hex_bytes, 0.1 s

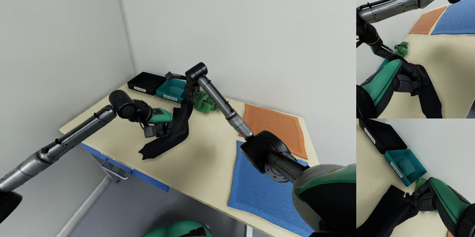R 62 405 553, 1 100 1, 4 -1 100, 0, tips 16 41 125, 23 53 127, 2 47 124, -12 46 122, -28 49 109. L -44 403 317, 0 100 3, -79 2 -61, 0, tips 14 -39 125, 21 -52 126, 4 -51 126, -12 -47 122, -28 -48 109. Base. Head -15 40. Camera 1331, 2 71 71, 100 -2 0

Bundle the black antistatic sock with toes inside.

7F57F8840800800800FFF80080080080080080080080080080080080080080080080F801845800800800FFF800800800800800800800800800800800800800800800800800800800800
